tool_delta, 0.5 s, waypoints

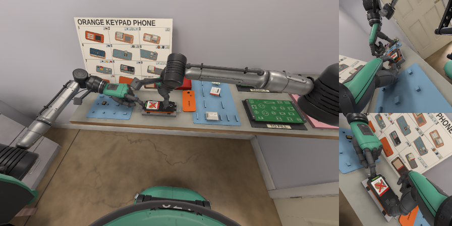R -33 379 354, 2 100 -2, -33 3 94, 29, tips 16 16 107, 16 77 108, 6 44 74, -10 40 66, -21 39 60. L -175 437 366, 41 91 -2, -91 42 8, 0, tips 33 -78 94, 29 -110 117, 6 -40 64, -10 -38 59, -22 -37 55. Base. Head 5 46. Camera 430, -1 80 60, 100 1 0

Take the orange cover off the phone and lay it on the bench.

R532503506498500538499t500499499i500500500m500500500r500500500l500500500 L500492505499500499500t500499500i500485496m500500500r500500500l501500500 B500500500
